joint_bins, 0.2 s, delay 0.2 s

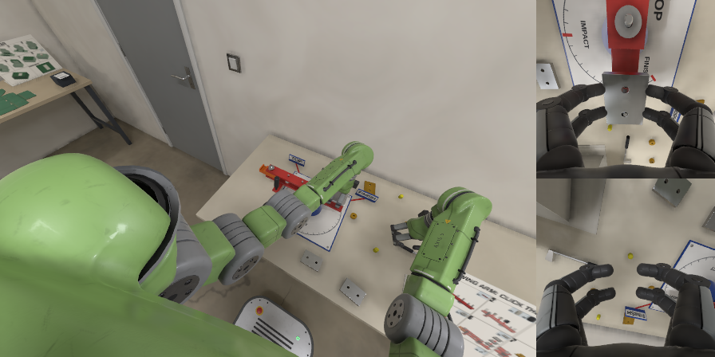R joints 6 1 57 51 128 138 12, 545 -249 194, 0 0 -100, -32 95 1, 28, tips 18 -22 130, 18 22 130, -18 22 130, -18 -22 130. L joints -19 34 24 40 40 -118 -122, 624 16 167, 3 -1 -100, 100 -1 3, 49, tips 18 32 135, 18 -34 135, -18 -34 135, -18 32 134. Torso joints 829. Base. Camera 100 37 868, 52 31 -79, 51 -86 0

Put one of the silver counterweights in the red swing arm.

128 128 128 128 128 128 128 57 128 128 128 128 128 128 128 128 128 128 128 128 128 128 126 128 126 131 126 70 128 128 128 128 128 128 128 128 128 128 128 128 128 128 128 128
